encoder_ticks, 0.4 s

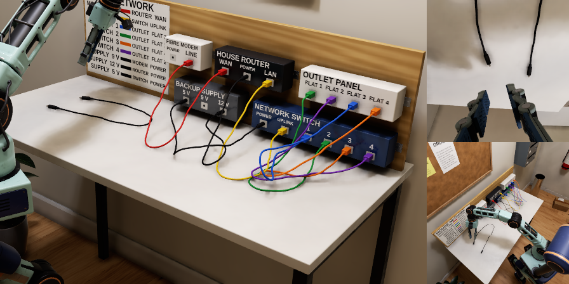R joints -30 48 13 52 16 86 -101, 460 451 950, -32 29 -90, -67 -75 0, 32. Torso joints 229. Base. Camera -233 -1287 1492, 52 75 -41, 83 -55 4
1709,2590,2193,2637,2225,3023,896,32,229,0,0,2048

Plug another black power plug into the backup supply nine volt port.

1713,2636,2195,2656,2218,2965,872,32,229,0,0,2048
